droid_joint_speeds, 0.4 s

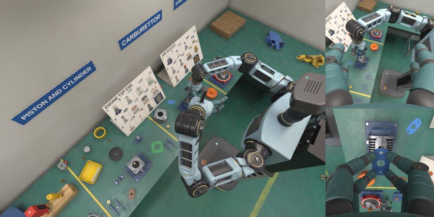R joints 93 9 -86 71 -88 95 -119, 515 3 203, -1 0 -100, 100 2 -1, 14, tips 19 -13 131, 19 17 131, -19 16 131, -19 -14 131. L joints 94 61 -34 94 -43 95 -101, 375 201 567, 10 -86 -50, -97 -19 13, 112, tips 19 66 131, 19 -66 131, -19 -66 131, -19 66 131. Torso joints 712. Base. Camera 301 575 1144, 28 -34 -90, -77 -64 0

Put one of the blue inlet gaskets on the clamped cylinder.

[0.00, 0.00, 0.00, 0.00, 0.00, 0.00, 0.00, 1.00, 0.000, 0.000, 0.000, 0.000, 0.000, 0.000, 0.000, 0.000, 0.000, 0.000, 0.000, 0.000, 0.00, 0.00, 0.00, 0.00, 0.00, 0.00, 0.00, 0.00, 0.000, 0.000, 0.000, 0.000, 0.000, 0.000, 0.000, 0.000, 0.000, 0.000, 0.000, 0.000, 0.000, 0.000, 0.000, 0.000]
